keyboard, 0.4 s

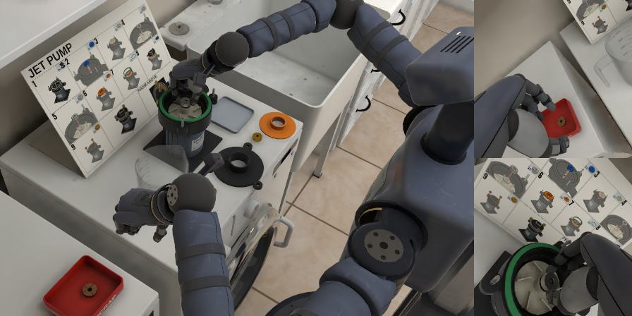R -34 896 961, 0 100 0, -88 0 48, 7, tips 5 31 123, 18 61 125, 7 44 70, -10 41 62, -22 41 56. L -83 843 550, 0 100 0, 87 0 -49, 25, tips 14 -19 125, 15 -74 125, 7 -43 74, -10 -40 66, -22 -39 60. Base. Camera 1059, 8 75 66, 99 -11 0

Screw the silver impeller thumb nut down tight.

R> z9 thumb -9 -24 6 index 2 23 7
